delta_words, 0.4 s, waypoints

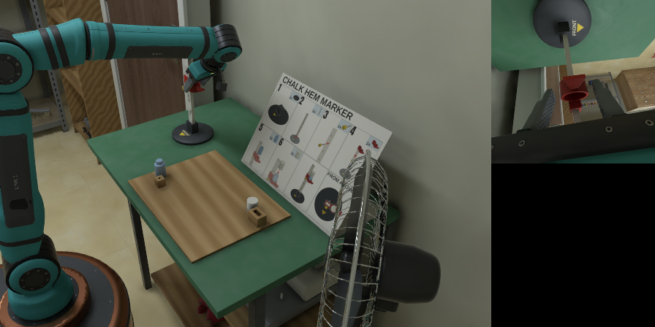R -158 609 1330, -45 76 47, -71 1 -70, 58. Camera 1611, 0 56 83, 100 0 0

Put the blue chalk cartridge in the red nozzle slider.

R right 5 up 8 near 7 tipaway 0
